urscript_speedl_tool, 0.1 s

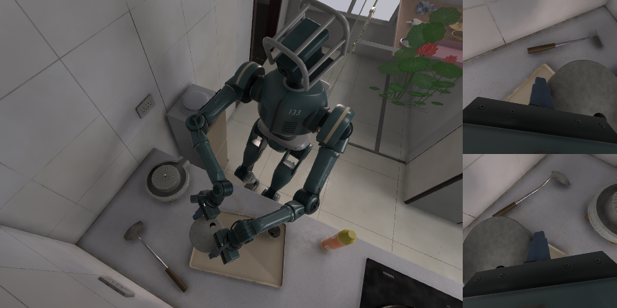R -153 913 252, -57 77 -28, -48 -3 88, 0. L -78 921 104, -57 78 -26, -40 1 92, 0. Base. Camera 1101, 0 85 52, 100 0 0

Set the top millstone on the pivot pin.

speedl(in_tool([0.000, 0.000, 0.000, 0.00, 0.00, 0.00]), a=5) # right
rq_move(255) # right
speedl(in_tool([0.000, 0.000, 0.000, 0.00, 0.00, 0.00]), a=5) # left
rq_move(255) # left
set_base([0.024, -0.081, -0.59])
